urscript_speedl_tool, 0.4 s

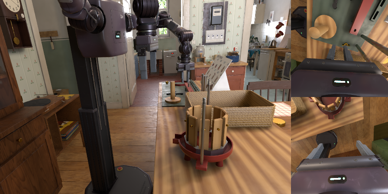R 6 112 624, 0 100 0, -29 0 -96, 110. L 249 286 1178, 0 100 1, 99 0 14, 26. Base. Camera 447, -2 31 95, 100 6 0

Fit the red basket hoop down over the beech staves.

speedl(in_tool([-0.003, -0.008, -0.003, -0.01, 0.00, 0.00]), a=5) # right
rq_move(0) # right
speedl(in_tool([0.007, 0.001, 0.001, 0.00, -0.01, 0.00]), a=5) # left
rq_move(195) # left
set_base([0.000, 0.003, 0.004])
